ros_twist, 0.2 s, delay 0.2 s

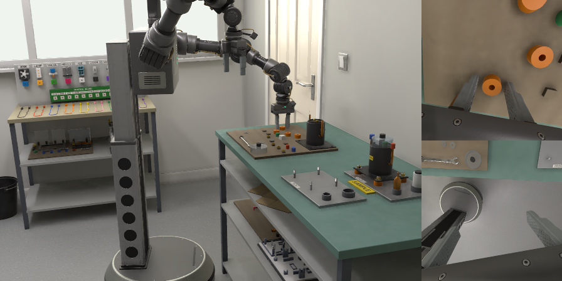R 390 -300 392, 0 0 -100, 50 -87 0, 110. L 651 190 29, 0 0 -100, -97 -24 0, 44. Base. Camera 311 -2241 666, -1 96 -28, 100 0 -3

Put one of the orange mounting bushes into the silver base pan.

right_twist: {linear: {x: 0.000, y: 0.000, z: 0.000}, angular: {x: 0.00, y: 0.00, z: 0.00}}
right_gripper: {position: 0.110}
left_twist: {linear: {x: 0.000, y: -0.003, z: 0.005}, angular: {x: 0.00, y: 0.00, z: 0.00}}
left_gripper: {position: 0.044}
cmd_vel: {linear: {x: 0.000, y: 0.000}, angular: {z: 0.00}}
